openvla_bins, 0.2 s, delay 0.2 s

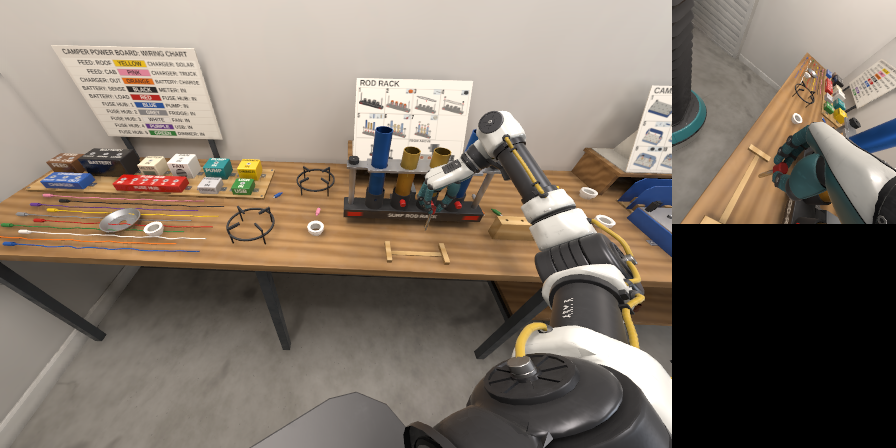R 264 -44 691, -1 72 70, -100 -3 2, 9, tips 15 33 124, 23 56 125, 6 59 126, -10 43 56, -22 42 51. Base. Head -28 42. Camera 649, 1 -72 -70

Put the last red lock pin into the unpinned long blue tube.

127 128 127 128 128 128 0 128 128 128 128 128 128 128 128 128 128 128 128 128 128 128 128 128 128 128 128
